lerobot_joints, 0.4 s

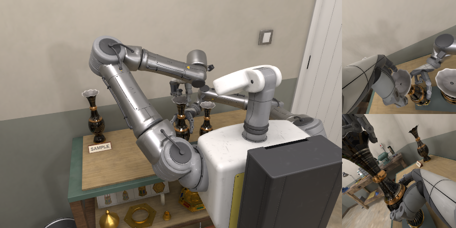R joints 67 34 -56 82 141 -69 2, 534 61 923, -87 32 -37, 34 94 0, 74, tips 11 6 134, 26 94 136, 7 98 135, -11 46 60. L joints 125 53 -93 131 90 -87 123, 531 60 1086, 0 0 -100, -92 -39 0, 48, tips 11 -7 134, 17 -94 135, 7 -47 76, -11 -43 68. Torso joints 605. Base. Camera -467 382 1593, 85 -23 -48, -28 -96 -3
{"right_j1.pos": 67.5, "right_j2.pos": 34.0, "right_j3.pos": -55.8, "right_j4.pos": 81.7, "right_j5.pos": 141.2, "right_j6.pos": -68.9, "right_j7.pos": 1.9, "right_grip.pos": 71, "right_thumb_x.pos": 11.3, "right_thumb_y.pos": 5.6, "right_thumb_z.pos": 133.6, "right_index_x.pos": 25.9, "right_index_y.pos": 93.7, "right_index_z.pos": 135.6, "right_middle_x.pos": 7.0, "right_middle_y.pos": 97.9, "right_middle_z.pos": 135.3, "right_ring_x.pos": -10.8, "right_ring_y.pos": 46.4, "right_ring_z.pos": 60.0, "left_j1.pos": 125.1, "left_j2.pos": 53.1, "left_j3.pos": -92.5, "left_j4.pos": 130.8, "left_j5.pos": 89.6, "left_j6.pos": -87.3, "left_j7.pos": 123.4, "left_grip.pos": 46, "left_thumb_x.pos": 11.4, "left_thumb_y.pos": -6.8, "left_thumb_z.pos": 133.9, "left_index_x.pos": 16.8, "left_index_y.pos": -94.1, "left_index_z.pos": 135.3, "left_middle_x.pos": 7.1, "left_middle_y.pos": -47.0, "left_middle_z.pos": 76.1, "left_ring_x.pos": -10.6, "left_ring_y.pos": -43.5, "left_ring_z.pos": 68.0, "t1.pos": 605.2, "forward.pos": 0.0, "left.pos": 0.0, "turn_left.pos": 0.0}

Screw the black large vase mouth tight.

{"right_j1.pos": 67.2, "right_j2.pos": 33.8, "right_j3.pos": -56.0, "right_j4.pos": 81.5, "right_j5.pos": 141.0, "right_j6.pos": -69.0, "right_j7.pos": 1.6, "right_grip.pos": 57, "right_thumb_x.pos": 16.2, "right_thumb_y.pos": 30.3, "right_thumb_z.pos": 131.9, "right_index_x.pos": 23.5, "right_index_y.pos": 80.3, "right_index_z.pos": 135.2, "right_middle_x.pos": 5.6, "right_middle_y.pos": 85.3, "right_middle_z.pos": 134.2, "right_ring_x.pos": -10.8, "right_ring_y.pos": 45.6, "right_ring_z.pos": 60.6, "left_j1.pos": 116.0, "left_j2.pos": 64.9, "left_j3.pos": -87.5, "left_j4.pos": 135.1, "left_j5.pos": 80.4, "left_j6.pos": -65.5, "left_j7.pos": 81.7, "left_grip.pos": 32, "left_thumb_x.pos": 11.4, "left_thumb_y.pos": -22.7, "left_thumb_z.pos": 133.9, "left_index_x.pos": 16.8, "left_index_y.pos": -79.8, "left_index_z.pos": 135.5, "left_middle_x.pos": 7.1, "left_middle_y.pos": -47.0, "left_middle_z.pos": 71.2, "left_ring_x.pos": -10.6, "left_ring_y.pos": -44.5, "left_ring_z.pos": 62.9, "t1.pos": 604.9, "forward.pos": 0.1, "left.pos": 0.0, "turn_left.pos": 0.0}
